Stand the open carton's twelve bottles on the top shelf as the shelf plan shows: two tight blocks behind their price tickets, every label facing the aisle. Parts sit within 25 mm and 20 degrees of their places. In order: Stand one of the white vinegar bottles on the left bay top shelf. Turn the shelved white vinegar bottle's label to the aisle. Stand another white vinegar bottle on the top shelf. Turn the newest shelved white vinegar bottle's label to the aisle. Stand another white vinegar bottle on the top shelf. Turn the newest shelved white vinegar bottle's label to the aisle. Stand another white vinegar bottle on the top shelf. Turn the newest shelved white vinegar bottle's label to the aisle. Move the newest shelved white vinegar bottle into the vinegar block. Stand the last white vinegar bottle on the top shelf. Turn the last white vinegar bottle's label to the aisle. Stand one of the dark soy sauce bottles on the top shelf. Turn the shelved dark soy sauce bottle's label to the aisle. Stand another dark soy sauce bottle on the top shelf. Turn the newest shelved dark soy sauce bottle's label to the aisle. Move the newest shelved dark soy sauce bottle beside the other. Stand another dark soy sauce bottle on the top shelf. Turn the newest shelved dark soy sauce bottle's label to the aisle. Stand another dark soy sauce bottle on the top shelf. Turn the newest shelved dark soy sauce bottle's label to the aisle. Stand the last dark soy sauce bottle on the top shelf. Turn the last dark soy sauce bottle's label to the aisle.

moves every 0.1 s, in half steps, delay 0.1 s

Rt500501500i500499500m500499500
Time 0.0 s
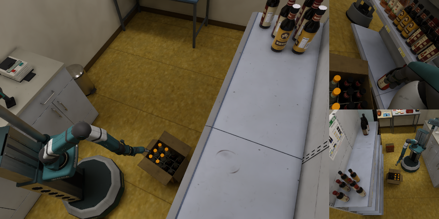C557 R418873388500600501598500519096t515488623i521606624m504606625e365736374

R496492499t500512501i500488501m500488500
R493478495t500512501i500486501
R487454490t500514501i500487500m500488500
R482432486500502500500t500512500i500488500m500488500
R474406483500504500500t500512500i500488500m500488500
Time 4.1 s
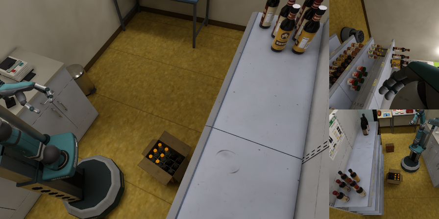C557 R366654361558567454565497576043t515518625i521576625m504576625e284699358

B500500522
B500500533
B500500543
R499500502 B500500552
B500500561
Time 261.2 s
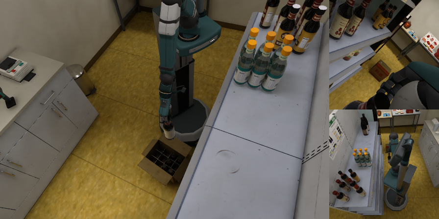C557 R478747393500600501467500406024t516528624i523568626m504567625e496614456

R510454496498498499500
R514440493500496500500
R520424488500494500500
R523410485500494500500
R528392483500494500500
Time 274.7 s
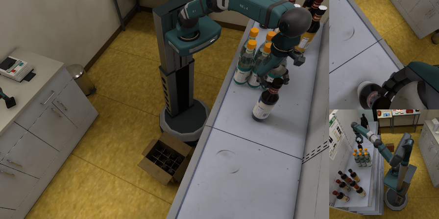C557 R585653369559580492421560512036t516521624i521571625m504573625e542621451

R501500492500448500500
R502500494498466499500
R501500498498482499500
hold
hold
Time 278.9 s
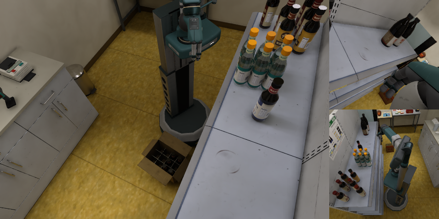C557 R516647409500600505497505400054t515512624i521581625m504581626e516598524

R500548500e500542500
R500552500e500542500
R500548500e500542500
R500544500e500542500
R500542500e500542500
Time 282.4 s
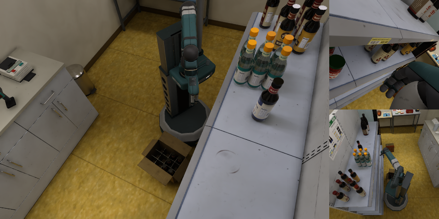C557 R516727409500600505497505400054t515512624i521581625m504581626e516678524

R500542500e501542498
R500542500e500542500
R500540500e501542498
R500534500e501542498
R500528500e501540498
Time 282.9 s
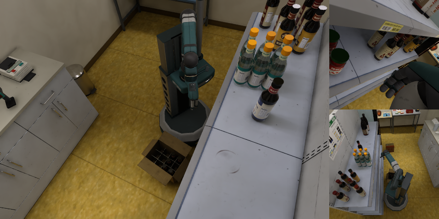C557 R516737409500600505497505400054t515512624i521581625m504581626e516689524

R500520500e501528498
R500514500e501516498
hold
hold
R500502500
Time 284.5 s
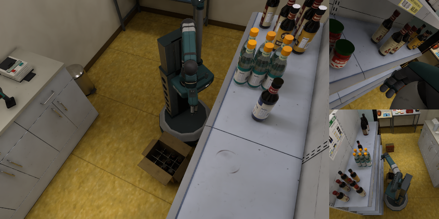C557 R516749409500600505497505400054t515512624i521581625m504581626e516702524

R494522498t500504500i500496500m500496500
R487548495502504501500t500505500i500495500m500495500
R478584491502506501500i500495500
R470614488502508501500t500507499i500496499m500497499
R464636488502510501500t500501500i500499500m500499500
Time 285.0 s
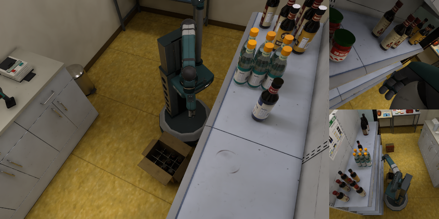C557 R512765408500600507494507400043t516518624i521576625m504576625e516702521

R460644488502512501500t500506499i500495499m500497499
R458648487502512501500t499498500i500501500m500501500
R455648489502512501500m500501500
R454648490502512501500
R454648490500510500500
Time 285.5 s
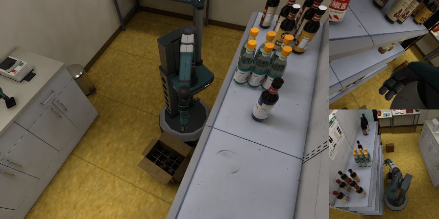C557 R503800405502600509484509402042t515519624i521575625m504576625e515701508

R454648492500510500500
R454648492502510501500
R453646494502510501500
R453648494500512500500
R452648496500512500500
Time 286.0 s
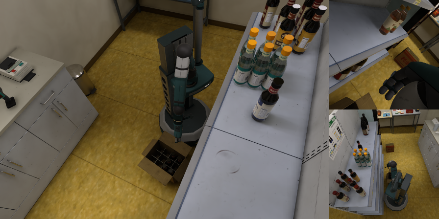C557 R491842403503599511474511404043t515518624i521576625m504576625e505711470

R452648496500510500500
R451648498502510501500
R451646498500510500500
R451646498500512500500
R451648500500512500500
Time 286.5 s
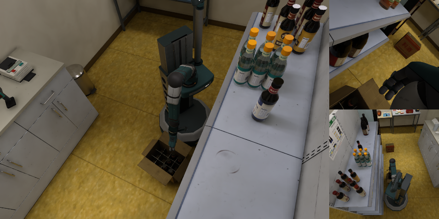C557 R479881403505599513465514407043t515518624i521576625m504576625e490739443

R451648500500510500500
R450646502502510501500
R451646504500510500500
R453646505500510500500
R458642503500510500500
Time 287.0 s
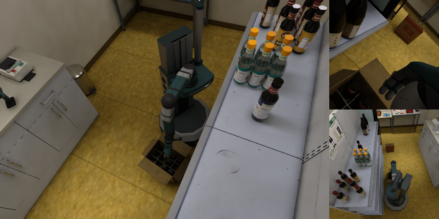C557 R467919403507599514456516412043t515518624i521576625m504576625e478775434

R467634502
R480622503499504502500
R490606503
R496580500
R498552499
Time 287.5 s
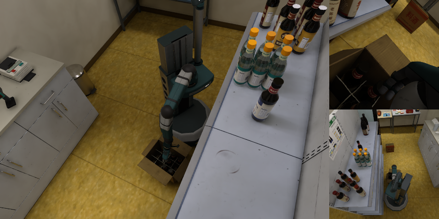C557 R463947404508599515453517413043t515518624i521576625m504576625e475801435

R498524499
hold
R499500497
hold
R500502500497500501500
R502512501489500506500
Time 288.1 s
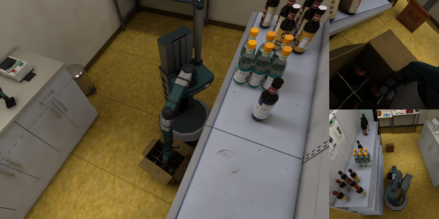C557 R462952404507599513453515413043t515518624i521576625m504576625e476809437

R501524503481500510500
R503534503481500510500
R501540503484500507500
R502538501
R500528500497500501500
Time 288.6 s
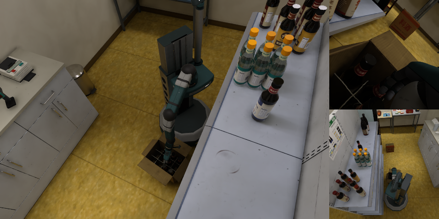C557 R463960404500600501452501412043t515518624i521576625m504576625e478820440

R500514500
hold
hold
hold
Rt500511500i500489500m500488500
R500502500
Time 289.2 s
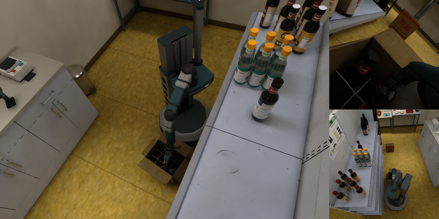C557 R463962404500600500453500412038t515520624i521574625m504573625e479822441

Rt500511500i500489500m500488500
Rt500497500i500501500m500498500
Rt501511497i500494498m500498498
Rt503523493i499487496m501494497
Rt504532489i499480494m501490496
hold
Rt503531489i499479493m500489496
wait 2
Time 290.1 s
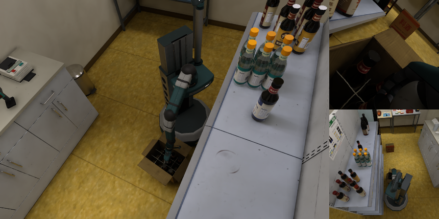C557 R463962404500600500453500412025t514526624i522566625m503565625e479822441

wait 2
R500498500
R500490500
R498476499
R496452499
R496424499
R498398499
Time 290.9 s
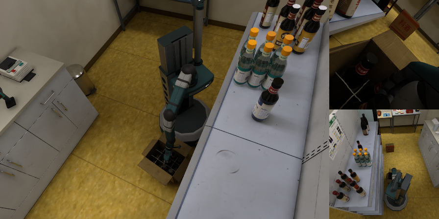C557 R463956404500600500453500412025t514526624i522567625m503565625e477814438

R501384498
R501380498500500500500
R500382500
R498382499t505531489
R499384497
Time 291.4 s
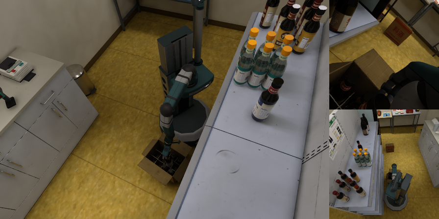C557 R463931404500600500453500412025t514526624i522567625m503565625e475790434

R501384498
R500384500
R500384500
R500384500
R501382498
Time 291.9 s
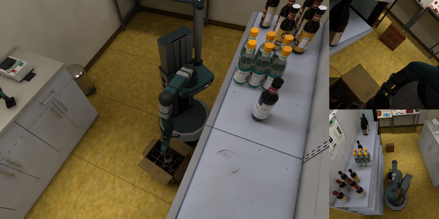C557 R463899404500600500453500412024t516526624i522567625m503565625e477755439

R499376497
R498370499
R500368500
R500382500
R501406498t502530488
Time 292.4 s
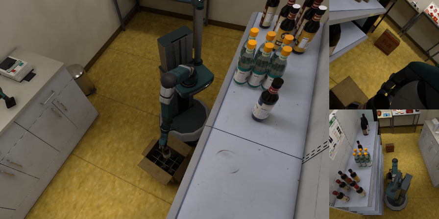C557 R463867404500600500453500412024t516526624i522567625m503565625e486728454

R499438497
R500470500
hold
hold
hold
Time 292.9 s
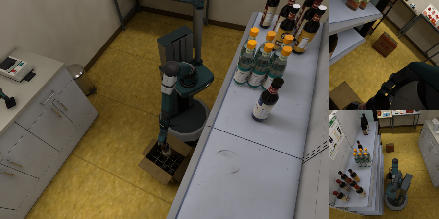C557 R463857404500600500453500412024t516526624i522567625m503565625e488723459

hold
R500492500
R500486500e501488503
R500478500e501482503
R500472500e501474503
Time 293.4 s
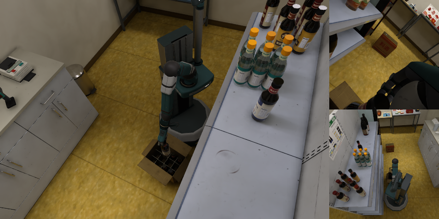C557 R463856404500600500453500412024t516526624i522567625m503565625e488721459

R500468500e501470503
R500460500t501530489e501462503
R500454500e501456503
R500448500e502452505
R500444500e505448509
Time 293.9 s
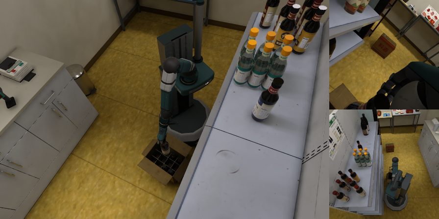C557 R463847404500600500453500412024t515526624i522567625m503565625e488711459

R499442502e504448510
R499446502e503450508
R500452500e503454503
R500454500e501456503
R500452500e501454503
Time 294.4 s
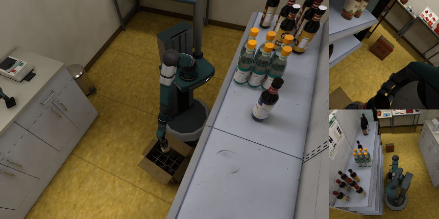C557 R463835404500600500453500412025t515526624i522567625m503565625e489699460

R499450502e501454503
R500450500e501452503
R502450501e503452503
R502452501e501454503
R499450502e503454503
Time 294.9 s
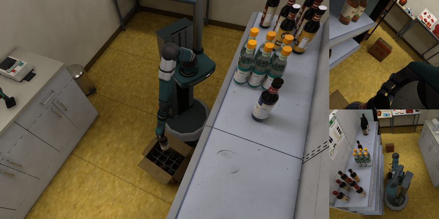C557 R463823404500600500453500412025t515526624i522567625m503565625e489688460

R499452502e501454503
R500450500e502452505
R500450500e503454503
R500452500e501454503
R499454502e502456501
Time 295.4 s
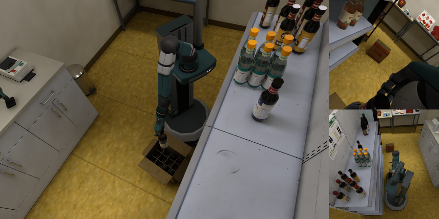C557 R463812404500600500453500412025t515526624i522567625m503565625e489676460

R500450500e502454505
R500454500e501456503
R502452501e503454503
R501452503e503454503
R499452502e501454503
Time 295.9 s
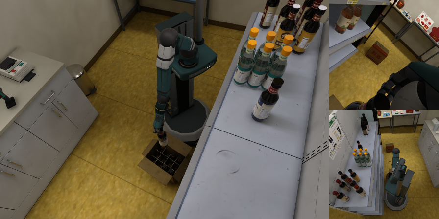C557 R463801404500600500453500412025t515526624i522567625m503565625e489665460

R500450500e501454503
R500452500e501454503
R500450500e502452505
R499452502e501456503
R500452500e501454503
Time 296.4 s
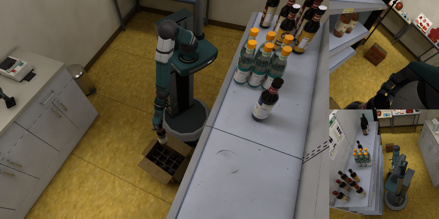C557 R463789404500600500453500412025t515526624i522567625m503565625e489654460

R500452500e501454503
R500452500e503454503
R501452503e502454505
R501450503e502454505
R500450500e502452505
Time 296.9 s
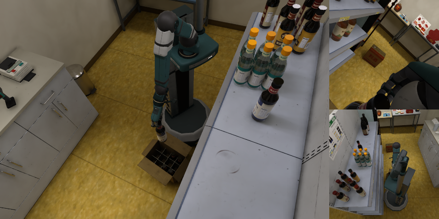C557 R463778404500600500453500412025t515526624i522567625m503565625e489643460

R500452500e501454503
R500452500e501454503
R499452502e501454503
R501450503e502452505
R501452503e503454503
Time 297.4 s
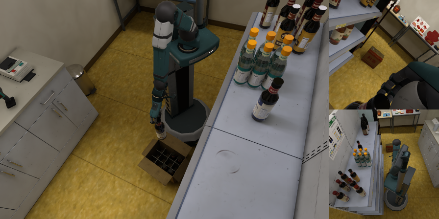C557 R463767404500600500453500412025t515526624i522567625m503565625e489631460

R500456500e500458500
R500464500e498462495
R500470500e497470497
R500476500e499482497
R499482502
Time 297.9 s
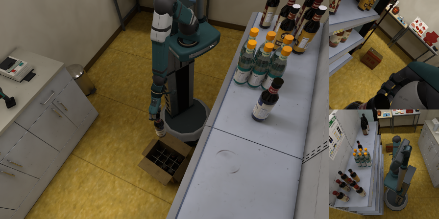C557 R463759404500600500453500412025t515526624i522567625m503565625e488623459

R501488503
hold
hold
hold
R500492500
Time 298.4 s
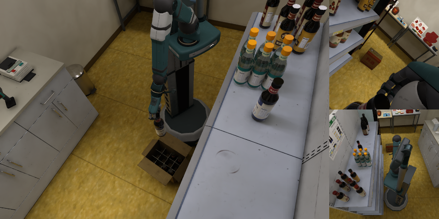C557 R463758404500600500453500412025t515526624i522567625m503565625e488623459

R500484500e501488503
R500470500e501472503
R499454502e503458503
R499444502e505448509
R499440502e504446510
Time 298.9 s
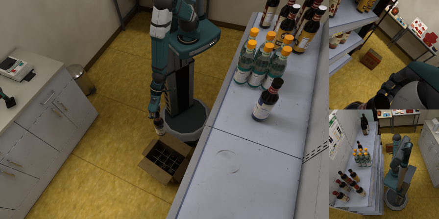C557 R463753404500600500453500412025t515526624i522567625m503565625e488618459

R502444501e503450508
R502450501e502452505
R500454500e501456503
R499452502e502454505
R499452502e502454505
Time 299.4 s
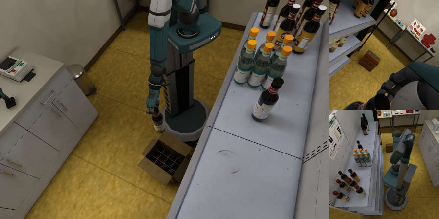C557 R463739404500600500453500412025t515526624i522567625m503565625e489604460

R501462503e499462497
R500478500e497476492
R500490500i498478492m502489495
hold
hold
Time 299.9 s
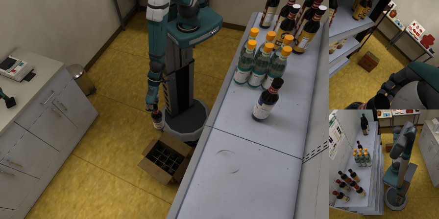C557 R462734404500600500453500412025t515526624i521567625m504565625e488599459

hold
hold
hold
R503484499
R508474497500498500500
